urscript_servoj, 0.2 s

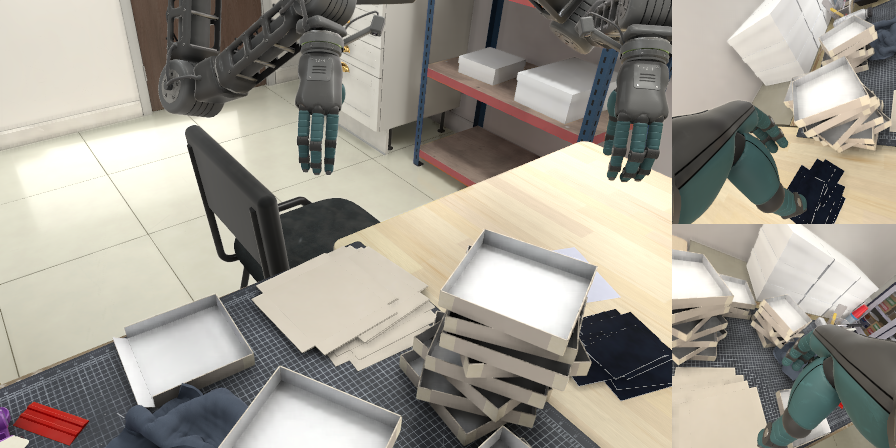R joints 25 6 -54 123 -7 -109 50, 407 33 301, 1 0 -100, 100 4 1, 83, tips 15 -2 124, 21 95 126, 4 98 125, -12 98 122. L joints -31 44 39 130 58 -74 0, 386 454 305, 2 0 -100, -99 11 -2, 63, tips 15 -8 124, 21 -84 126, 4 -87 125, -12 -87 122. Torso joints 462. Base. Camera 1172 143 714, -81 -10 -58, -13 99 0
servoj([0.4288, 0.0990, -0.9455, 2.1382, -0.1187, -1.9008, 0.8683]) # right
rq_move(33) # right
set_thumb([0.015, -0.002, 0.124]) # right
set_index([0.021, 0.095, 0.126]) # right
set_middle([0.004, 0.098, 0.125]) # right
set_ring([-0.012, 0.098, 0.122]) # right
servoj([-0.5371, 0.7641, 0.6809, 2.2619, 1.0131, -1.2910, -0.0086]) # left
rq_move(89) # left
set_thumb([0.015, -0.008, 0.124]) # left
set_index([0.021, -0.084, 0.126]) # left
set_middle([0.004, -0.087, 0.125]) # left
set_ring([-0.012, -0.087, 0.122]) # left
set_torso([0.462])
set_base([0.000, 0.000, 0.0000])

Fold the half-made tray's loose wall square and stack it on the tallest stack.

servoj([0.3969, 0.1957, -0.8770, 2.1642, -0.0555, -1.7954, 0.8197]) # right
rq_move(56) # right
set_thumb([0.015, 0.004, 0.124]) # right
set_index([0.021, 0.091, 0.126]) # right
set_middle([0.004, 0.093, 0.125]) # right
set_ring([-0.012, 0.093, 0.122]) # right
servoj([-0.4422, 0.8372, 0.5313, 2.2823, 0.9896, -1.2689, 0.0623]) # left
rq_move(140) # left
set_thumb([0.015, -0.020, 0.124]) # left
set_index([0.021, -0.073, 0.126]) # left
set_middle([0.004, -0.075, 0.125]) # left
set_ring([-0.012, -0.075, 0.122]) # left
set_base([0.000, 0.000, 0.0001])
